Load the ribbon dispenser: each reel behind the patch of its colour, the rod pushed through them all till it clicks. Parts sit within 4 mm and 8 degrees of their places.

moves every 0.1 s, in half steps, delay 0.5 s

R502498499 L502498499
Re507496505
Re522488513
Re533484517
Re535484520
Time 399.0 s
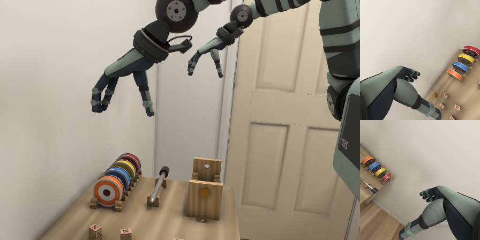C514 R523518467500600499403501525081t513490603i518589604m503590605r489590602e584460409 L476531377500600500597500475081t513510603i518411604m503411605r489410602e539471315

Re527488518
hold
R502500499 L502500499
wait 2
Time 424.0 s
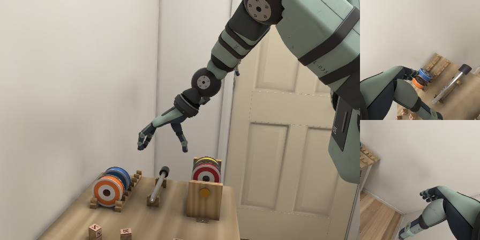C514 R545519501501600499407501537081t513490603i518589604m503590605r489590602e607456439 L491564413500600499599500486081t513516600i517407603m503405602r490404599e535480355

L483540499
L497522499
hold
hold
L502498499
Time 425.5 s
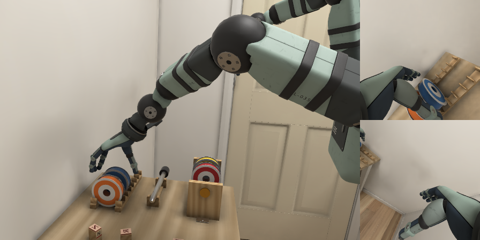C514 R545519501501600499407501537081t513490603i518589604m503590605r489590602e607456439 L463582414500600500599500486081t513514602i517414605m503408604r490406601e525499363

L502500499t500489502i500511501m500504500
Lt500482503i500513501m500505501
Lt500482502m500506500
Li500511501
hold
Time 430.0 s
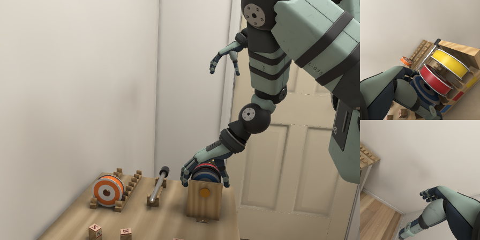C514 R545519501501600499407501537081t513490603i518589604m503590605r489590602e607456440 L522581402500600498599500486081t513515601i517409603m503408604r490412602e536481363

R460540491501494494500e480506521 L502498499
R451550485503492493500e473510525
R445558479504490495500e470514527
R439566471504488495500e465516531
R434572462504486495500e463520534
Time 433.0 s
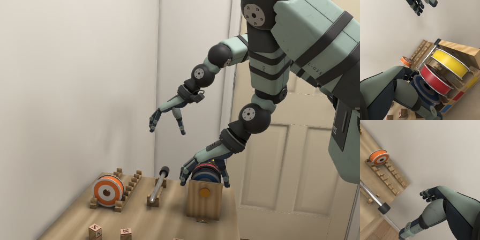C514 R495562449500600500401500514081t513490603i518589604m503590605r489590602e576488476 L522581402500600498599500486081t513514602i518407603m503407603r490406600e536481363

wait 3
R500514478t500503501i500497501m500497500r500497500 L502470499
R497534459t500506501i500494501m500493500r500493500 L502436499
R497556452t500509501i500491501m500490500r500491500 L499408496
R495568457498500501500t500511500i500490500m500489500r500490500 L492396491e535454426
R497568473t500511500i500490500m500489500r500489500 L476394485e528468416
R501556490t500511500i500489500m500489500r500489500 L459404479e522482418
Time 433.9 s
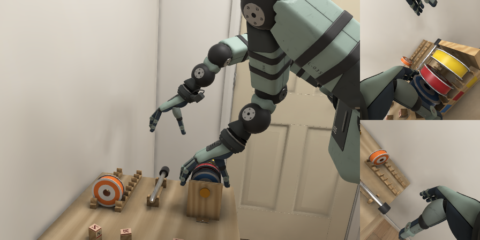C514 R495562448500600500401500515081t513490603i518589604m503590605r489590602e576488476 L522581402500600498599500486081t513514602i518407603m503407603r490406600e536481363

R501532497t500506500i500497500m500498500r500494500 L457424478e514492435
Rt501520498i500489499m500494499r500496500 L465446480
R503500501t500502500i500499500m500498500 L479470487
Rt500506500i500496500m500497500r500498500
Rt499493500i500502500
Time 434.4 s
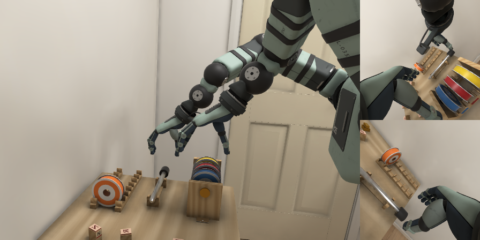C514 R494578439500600500401500514058t513504604i518575605m503575605r490575602e569495470 L518556400500600498599500486081t513514602i518407603m503407603r490406600e544469347

hold
R503498501
Rt500498500
hold
L504500502
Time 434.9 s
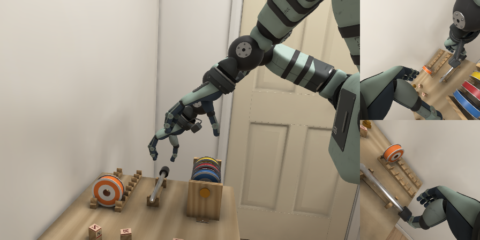C514 R494581438500600500401500514041t513515604i518567605m503569605r490570602e568498470 L511546396500600498599500486081t513514602i518407603m503407603r490406600e547468336

hold
hold
hold
R504516502
R506534506502500499500t500502500i500498500m500498500r500498500
R508542504t500506500i500495500m500495500r500495500
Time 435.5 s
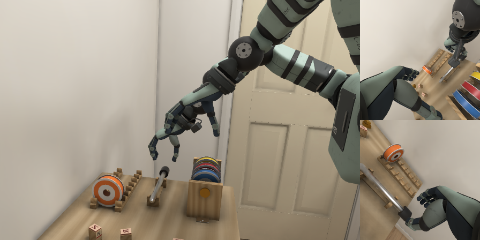C514 R494581438500600500401500514046t512510604i518568605m503569605r490569602e568498470 L511547396500600498599500486081t513514602i518407603m503407603r490406600e547468336

R504534502i500495500r500495500
R503530501i500495500m500495500r500495500
R503526501t500504500i500495500m500495500r500495500
R503516501i500495500m500495500r500495500
Rt500504500i500495500m500495500r500495500
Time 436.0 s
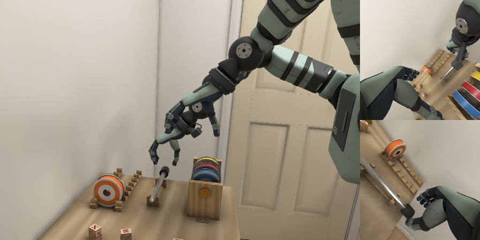C514 R495585439501600500401501514045t512511604i518568605m503568605r490568602e567500470 L511547397500600498599500486081t513514602i518407603m503407603r490406600e547468336

Ri500495500m500495500r500495500
Rt500504500i500495500m500495500r500495500
Rt500504500i500497500m500495500r500495500
Rt501500500i500499500m500499500r500495500
Rt501509498i500494498m500498499
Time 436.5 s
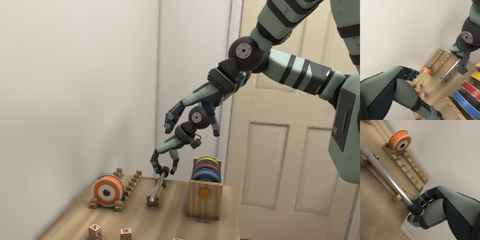C514 R495592439500600500401500514030t512517604i518560605m503560605r490560602e565504470 L511547397500600498599500486081t513514602i518407603m503407603r490406600e547468336

Rt502519495i500489497m500495498
Rt502525492i499486495m500493497
Rm500493497
R503494501498500501500t502524492i499484495m500491497r500498500
R503476501492498503500
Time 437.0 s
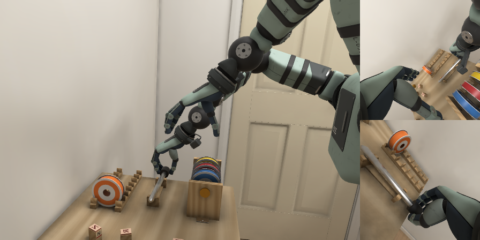C514 R495592439500600500401500514025t513519605i518557606m503556606r490553602e565504470 L511547397500600498599500486081t513514602i518407603m503407603r490406600e547468336

R503458505488496503500
R512454521488496503500
R525462541489498502500
R538476564e546490568
R546488583
R551496591
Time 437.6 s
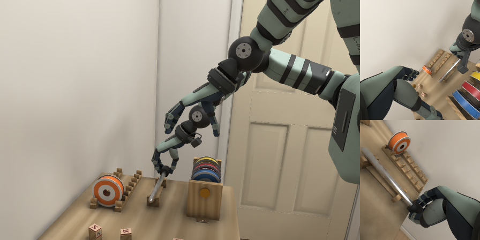C514 R495590439500600498401500514021t513522604i517556605m503556605r490550602e566503472 L511547396500600498599500486081t513514602i518407603m503407603r490406600e547468336

R551496591
R551496591
R553496587
R561496573e572508553
R567494554e572510546
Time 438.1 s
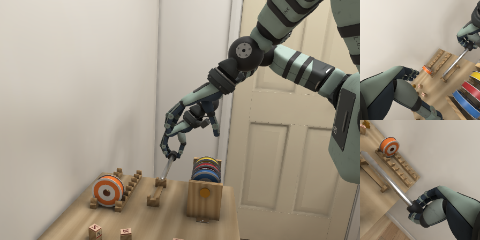C514 R501582452498600491401499512021t512522604i517556605m503555605r490550602e577499487 L511547397500600498599500486081t513514602i518407603m503407603r490406600e547468336

R568496527
R565498500
R558498483
R548498478
R528500484
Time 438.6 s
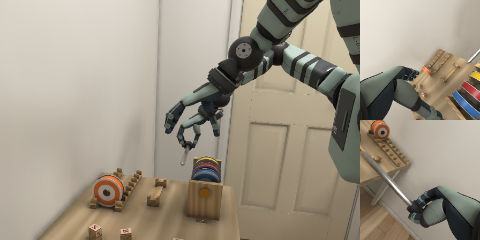C514 R515582475498600491401499512021t512522604i517556605m503555605r490550602e596498503 L511547397500600498599500486081t513514602i518407603m503407603r490406600e547468336

R510498493499500498500
hold
R499498498
hold
R499496496
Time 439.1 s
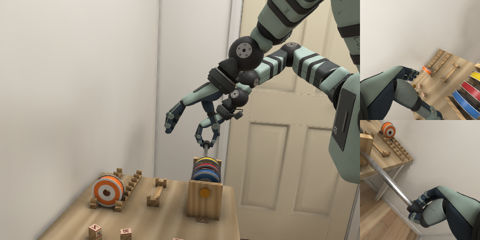C514 R531581476498600491401499512021t512522604i517556605m503555605r490550602e609499509 L511547397500600498599500486081t513514602i518407603m503407603r490406600e547468336

R497494492
R496494491501498502500
R497496488t501524491
R499498484
R499498481
